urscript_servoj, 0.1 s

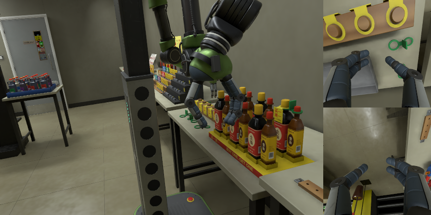R joints 97 5 114 -41 -104 -99, -40 -641 359, -2 -21 -98, 99 -17 1, 42, tips 0 -30 145, 12 29 147, -12 29 146. L joints 15 2 77 -38 -61 -110, 472 384 121, 0 -1 -100, 31 95 -1, 37, tips 0 28 145, 12 -26 147, -12 -26 147. Torso joints 836. Base. Camera -257 -1060 536, 22 93 -29, 96 -26 -10
servoj([1.6908, 0.0807, 1.9907, -0.7224, -1.8199, -1.7227]) # right
rq_move(171) # right
set_thumb([0.000, -0.030, 0.145]) # right
set_index([0.012, 0.029, 0.147]) # right
set_middle([-0.012, 0.029, 0.146]) # right
servoj([0.2613, 0.0423, 1.3433, -0.6554, -1.0693, -1.9118]) # left
rq_move(181) # left
set_thumb([0.000, 0.028, 0.145]) # left
set_index([0.012, -0.026, 0.147]) # left
set_middle([-0.012, -0.026, 0.147]) # left
set_torso([0.836])
set_base([0.000, 0.000, 0.0000])

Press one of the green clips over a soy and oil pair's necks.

rq_move(170) # right
set_thumb([0.000, -0.029, 0.145]) # right
servoj([0.4032, 0.2267, 1.0123, -0.7397, -1.0280, -1.7015]) # left
rq_move(180) # left
set_base([0.000, 0.000, 0.0001])
